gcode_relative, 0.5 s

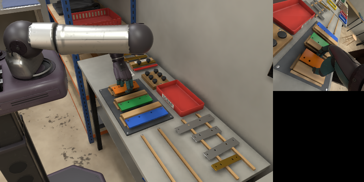R 435 87 895, 1 15 -99, 0 -99 -15, 45, tips 15 16 124, 23 77 125, 6 77 125, -11 43 56, -22 42 51. Base. Camera 76 -731 1552, 36 71 -61, 89 -46 0

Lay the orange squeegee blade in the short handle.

G91 G1 X0.0 Y0.0 Z0.0 A0.0 B0.0 C0.0 S56.8
M100 (thumb) -0.4 -16.7 1.6
M100 (index) 0.6 10.8 0.9
M100 (middle) 0.1 10.8 1.5
